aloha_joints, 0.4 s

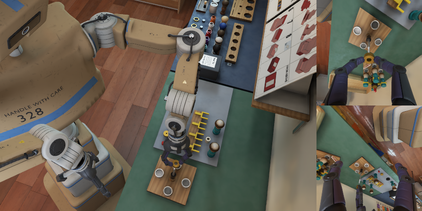R joints 115 0 -109 107 -54 11 34, 325 1 273, 6 21 -98, -97 25 0, 126, tips 0 -74 146, 0 74 147. L joints 94 39 -103 100 -67 -6 29, 449 245 200, 21 -12 -97, 51 86 0, 21, tips 0 19 145, 0 -19 146. Torso joints 613. Base. Camera 661 -63 1151, -39 38 -84, 66 75 2
[1.643, 0.673, -1.799, 1.739, -1.166, -0.108, 0.512, 0.17, 0.000, 0.019, 0.145, 0.000, -0.019, 0.146, 2.011, 0.009, -1.907, 1.871, -0.936, 0.197, 0.590, 1.00, 0.000, -0.074, 0.146, 0.000, 0.074, 0.147, 0.613, 0.000, 0.000, 0.000]

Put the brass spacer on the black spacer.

[1.615, 0.667, -1.806, 1.715, -1.145, -0.115, 0.493, 0.05, 0.000, 0.011, 0.143, 0.000, -0.007, 0.142, 2.011, 0.008, -1.907, 1.870, -0.936, 0.197, 0.590, 1.00, 0.000, -0.074, 0.146, 0.000, 0.074, 0.147, 0.613, 0.000, 0.000, 0.000]
